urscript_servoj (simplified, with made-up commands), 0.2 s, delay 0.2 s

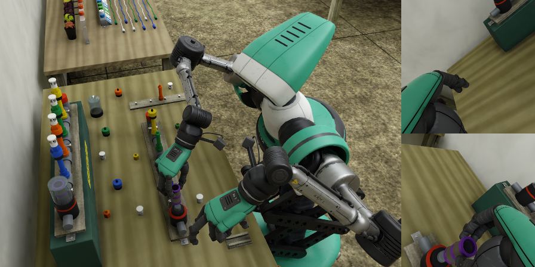R joints 135 10 -95 98 82 -65 64, 497 157 152, 3 5 -100, 86 51 5, 21, tips 15 27 124, 24 64 125, 6 64 125, -10 42 56, -22 42 51. L joints 52 98 8 111 99 -92 22, 443 400 272, 0 0 -100, -100 0 0, 96, tips 15 12 123, 24 -105 124, 6 -106 125, -10 -40 66, -21 -39 59. Torso joints 115. Base. Camera 612 865 1001, -19 -72 -67, -96 27 -1
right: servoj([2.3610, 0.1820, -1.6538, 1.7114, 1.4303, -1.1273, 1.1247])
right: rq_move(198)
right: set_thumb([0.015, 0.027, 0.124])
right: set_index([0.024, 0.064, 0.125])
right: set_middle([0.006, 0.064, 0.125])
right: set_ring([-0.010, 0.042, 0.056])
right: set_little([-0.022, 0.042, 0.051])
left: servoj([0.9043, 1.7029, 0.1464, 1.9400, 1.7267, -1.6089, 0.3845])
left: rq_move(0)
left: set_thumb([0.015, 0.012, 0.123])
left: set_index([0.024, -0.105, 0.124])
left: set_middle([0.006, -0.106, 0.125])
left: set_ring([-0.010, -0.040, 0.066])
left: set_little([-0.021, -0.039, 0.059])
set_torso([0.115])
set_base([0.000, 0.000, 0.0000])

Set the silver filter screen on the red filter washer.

right: servoj([2.3591, 0.1673, -1.6628, 1.7216, 1.4090, -1.1206, 1.1667])
right: rq_move(238)
right: set_thumb([0.017, 0.046, 0.117])
right: set_index([0.022, 0.054, 0.122])
right: set_middle([0.006, 0.054, 0.121])
right: set_ring([-0.011, 0.042, 0.056])
right: set_little([-0.021, 0.041, 0.051])
left: servoj([0.9074, 1.7002, 0.1453, 1.9399, 1.7255, -1.6110, 0.3845])
left: set_index([0.023, -0.106, 0.124])
set_base([0.000, 0.000, -0.0002])
